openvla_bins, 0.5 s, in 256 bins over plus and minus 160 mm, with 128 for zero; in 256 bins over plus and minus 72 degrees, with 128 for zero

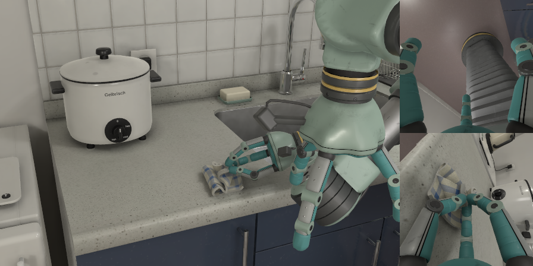R 76 75 1058, -95 31 7, -23 -82 52, 1, tips 0 -8 147, 6 4 148, -8 6 147. L 166 93 576, 1 91 41, -37 -38 85, 142, tips 0 82 147, 71 -41 147, -71 -41 147. Camera 1398, 0 -91 -41

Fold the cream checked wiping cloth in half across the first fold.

106 116 121 124 121 121 80 128 128 128 128 128 128 128 128 128 128 128 128 128 128 128 255 128 128 128 128 128 128 128 128 128
